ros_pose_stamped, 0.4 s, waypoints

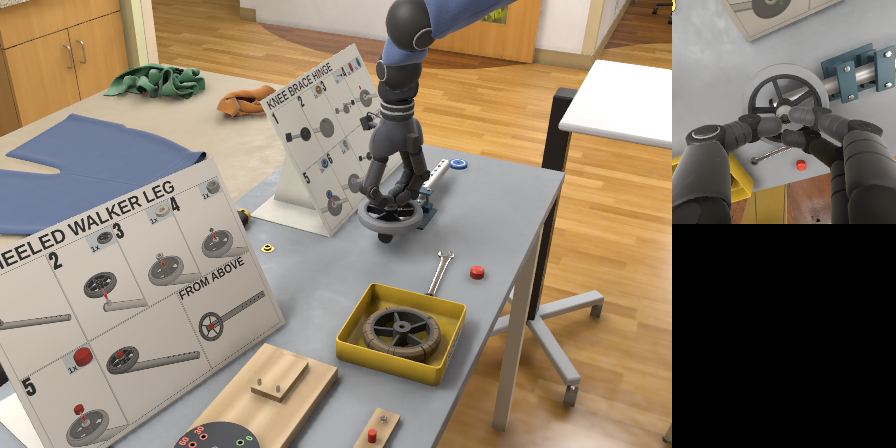R 790 -252 921, -1 0 -100, -18 -98 0, 2, tips 0 -14 159, 15 14 161, -15 8 158. Base. Camera 116 740 1585, 55 -66 -51, -77 -64 1
pose: {position: {x: 0.7904, y: -0.2516, z: 0.9211}, orientation: {x: 0.996, y: -0.091, z: -0.004, w: 0.000}}
gripper: {position: 0.0023}
thumb: {thumb_x: 0.0000, thumb_y: -0.0140, thumb_z: 0.1586}
index: {index_x: 0.0152, index_y: 0.0140, index_z: 0.1609}
middle: {middle_x: -0.0152, middle_y: 0.0076, middle_z: 0.1582}
base: {forward: 0.0000, left: 0.0000, turn_left: 0.000}

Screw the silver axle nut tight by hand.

pose: {position: {x: 0.7946, y: -0.2475, z: 0.9205}, orientation: {x: 0.878, y: -0.478, z: -0.005, w: 0.000}}
gripper: {position: 0.0003}
thumb: {thumb_x: 0.0000, thumb_y: -0.0068, thumb_z: 0.1546}
index: {index_x: 0.0152, index_y: 0.0052, index_z: 0.1570}
middle: {middle_x: -0.0152, middle_y: 0.0050, middle_z: 0.1570}
